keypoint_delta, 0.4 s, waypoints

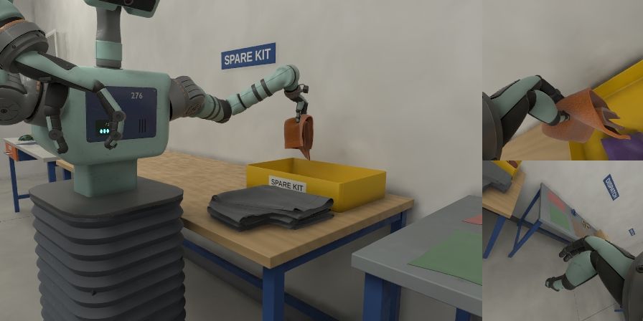R -196 47 443, 9 100 1, 99 -9 12, 47, tips 13 10 105, 18 69 105, 4 69 105. L 245 67 1424, 4 100 5, -58 6 -81, 0, tips 3 -26 103, 17 -36 103, 3 -42 107. Base. Camera 349, 0 16 99, 100 0 0

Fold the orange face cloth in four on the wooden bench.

R500500500505500500496501499t500500500i500500500m500500500 L496500499503500514502500502t513465484i497517489m501515491 B500500500
